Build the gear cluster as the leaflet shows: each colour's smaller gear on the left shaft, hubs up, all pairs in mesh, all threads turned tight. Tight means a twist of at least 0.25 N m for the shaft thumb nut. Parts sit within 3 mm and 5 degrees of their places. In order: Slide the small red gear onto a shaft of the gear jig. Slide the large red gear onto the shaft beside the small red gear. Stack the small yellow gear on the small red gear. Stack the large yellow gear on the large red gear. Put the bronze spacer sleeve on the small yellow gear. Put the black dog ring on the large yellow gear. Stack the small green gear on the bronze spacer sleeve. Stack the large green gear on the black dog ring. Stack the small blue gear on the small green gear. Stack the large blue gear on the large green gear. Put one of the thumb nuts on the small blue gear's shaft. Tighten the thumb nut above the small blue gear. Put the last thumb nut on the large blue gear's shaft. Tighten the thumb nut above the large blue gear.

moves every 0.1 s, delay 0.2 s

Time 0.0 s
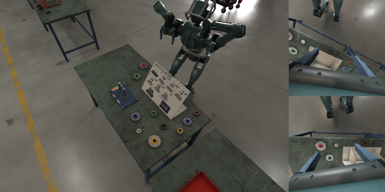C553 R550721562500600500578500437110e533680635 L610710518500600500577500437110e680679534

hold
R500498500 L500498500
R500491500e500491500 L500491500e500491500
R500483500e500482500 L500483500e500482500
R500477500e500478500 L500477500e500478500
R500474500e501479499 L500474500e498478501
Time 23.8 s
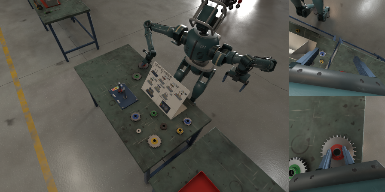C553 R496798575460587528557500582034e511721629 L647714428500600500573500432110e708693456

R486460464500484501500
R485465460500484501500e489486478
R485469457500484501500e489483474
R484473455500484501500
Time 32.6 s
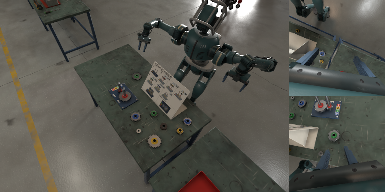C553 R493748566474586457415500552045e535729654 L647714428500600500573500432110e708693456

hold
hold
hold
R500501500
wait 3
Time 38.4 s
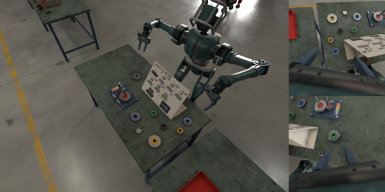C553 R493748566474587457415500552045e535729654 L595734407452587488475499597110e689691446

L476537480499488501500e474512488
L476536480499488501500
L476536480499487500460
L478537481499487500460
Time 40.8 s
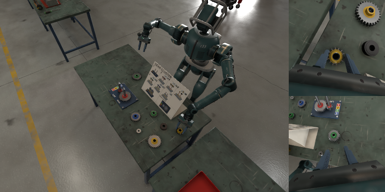C553 R493748566474587457415500552045e535728654 L568800387466587463426499567050e648720436

L500500500499500500460
L500499500500501500460
L500500500500500500462
L500500500500500500500
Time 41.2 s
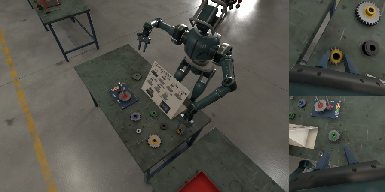C553 R493748566474587457415500552045e535728654 L568800387466586463426500567038e648719436

hold
L500498500
L500493500500499500500
L501484498500498500500
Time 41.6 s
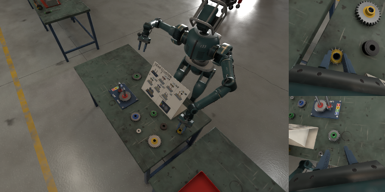C553 R493748566474587457415500552045e535728654 L568800387466586463426500567034e648719436

L503474496500493500500
L507466493500487500500
L512463489500483500500
L516465487500482500500e505479502
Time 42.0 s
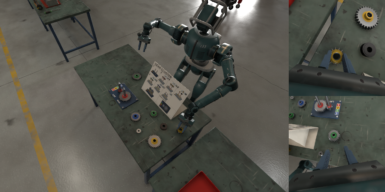C553 R493748566474587457415500552045e535728654 L569794386468587462423500563034e649716436

L520467485500483500500e507484501
L524469484500483500500e512491500
L528473483500482500500e513493500
L530474484499482500500
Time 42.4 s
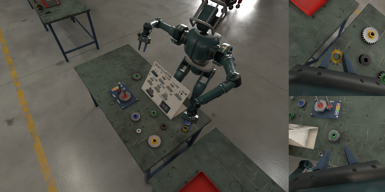C553 R493748566474587457415500552045e535729654 L576779381479587455409500541034e652708436

L532476486499482500500
L534479487500482500500
L536481488500483500500
L538483490500483500500
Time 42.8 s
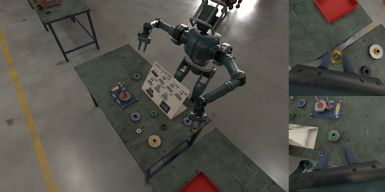C553 R493748566474587457415500552045e535729654 L589767374493587450401500514034e658704436

L539484492500482500500
L539486494500482499500
L540487495500482499500
L540488496500483500500e519501502
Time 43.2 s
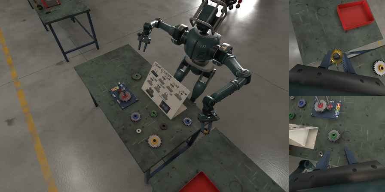C553 R493748566474587457415500552045e535729654 L606760369506587451401499487034e665701437

L541490497500483500500
L541493498500482499500
L540495497500483499500
L537497496500485500500
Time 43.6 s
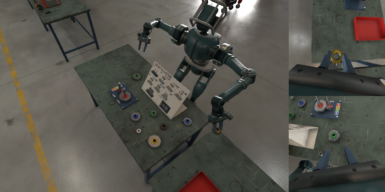C553 R493748566474587457415500552045e535729654 L624755367519587455408500461034e673701438

L528499497500490500500
L517500497499495500500
L508499498
hold
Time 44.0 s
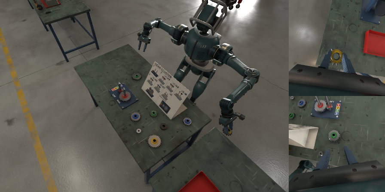C553 R493748566474587457415500552045e535729654 L640754365529587460419500442034e679702439

hold
hold
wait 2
B500500496
B500499488
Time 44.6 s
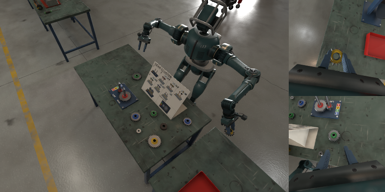C553 R493748566474587457415500552045e535729654 L642754364529587460420499440034e680702439

B501499479
L499499501 B501499471
B501498464
B501497457
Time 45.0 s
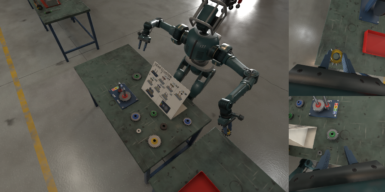C553 R493748571472587458416500555045e538729657 L635754364528587459418499443034e675702437

B501497450
B501497443
B501497437
B501497432
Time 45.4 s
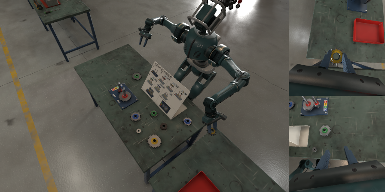C553 R494748589467587462424500565045e550729669 L608754365522587456411500454034e658702433

B502497428
B502496425
B502496423
B502496421
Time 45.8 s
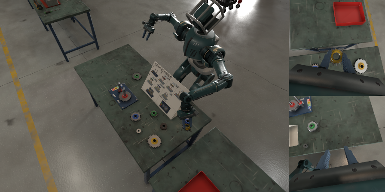C553 R502748617460586470440500580045e573729683 L566754375513587452403500474034e629702430

B502496420
B501496420
B501496421
B502496422
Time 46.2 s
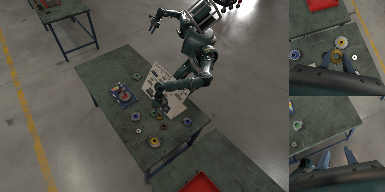C553 R517748646454586480461500592045e603729694 L521754396501587450400500498034e595702434

B502496426
B502496429
B501496434
B501497438
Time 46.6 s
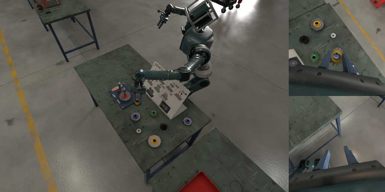C553 R540748671450586492484500599045e634729697 L483754427489587452403500522034e564702447

B501497444
B501498451
B501498458
B501498465
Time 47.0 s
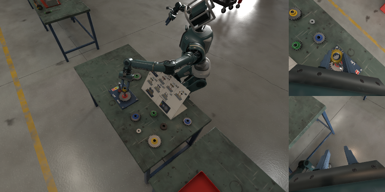C553 R561748687450586502504500600045e659729694 L458754459479587455409500541034e542702462

B501498473
B501499481
B500500489
hold
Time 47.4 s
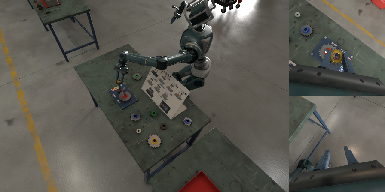C553 R575748694450586507515500599045e673729690 L447754479474587457414500551034e530702473

hold
hold
hold
hold
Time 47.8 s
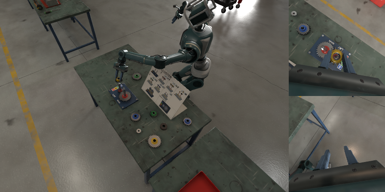C553 R578748695451586508517500599045e675729689 L446754482474587458415499552034e529702474

L500501501
L498507503500502500500
L496512505501503500500
L496513506501503500500
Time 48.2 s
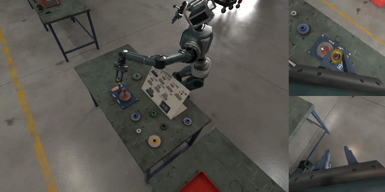C553 R578748695451587508517500599045e675729689 L445755482473587458415499553034e529702474

L497511506500502500500
L499510503
L500508500
L500507500
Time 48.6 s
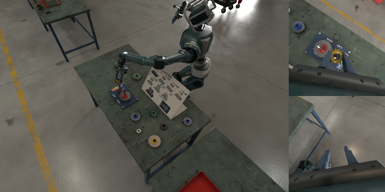C553 R578748695451587508517500599045e675729689 L444761485472587460417499556034e527704476

L500507500
L501508500
L501509500
L500509500
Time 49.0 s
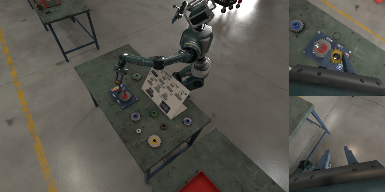C553 R578748695451587508517500599045e675729689 L444764485472587460417499556034e527706476

L500512500
L500519500
L500526500
L501527500
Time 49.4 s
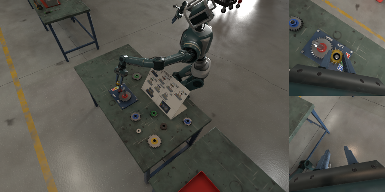C553 R578748695451587508517500599045e675729689 L444770485472587460417499556034e526708476

L501527500
L501527500
L501523499
L500515500
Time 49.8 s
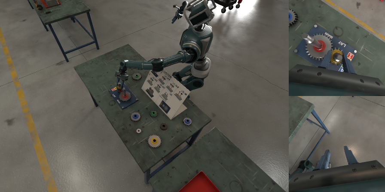C553 R578748695451587508517500599045e675729689 L444783485472587460417499556034e525712477

L500507500499500500500
L501502500
hold
hold
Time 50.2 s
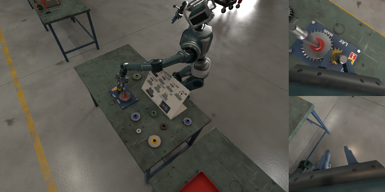C553 R578748695451587508517500599045e675729689 L444789485472587459417499556034e524715478

L500500499500500500511
hold
hold
hold
L500498501500500500505
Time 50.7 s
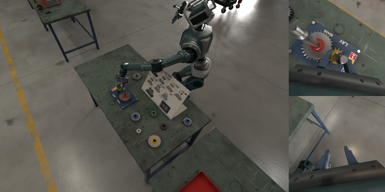C553 R578748695451587508517500599045e675729689 L444789485471587459417499556043e524715478

L500492500500500499500
L498485497500503499500
L493477492500508500500
L489474485500513500500
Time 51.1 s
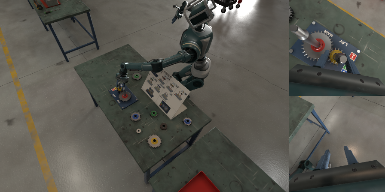C553 R578748695451587508517500599045e675729689 L444787485472587459417500556050e524715478

L487478476500515500500
L488485469500516500500
L492491465500516500500
L497495462500516500500
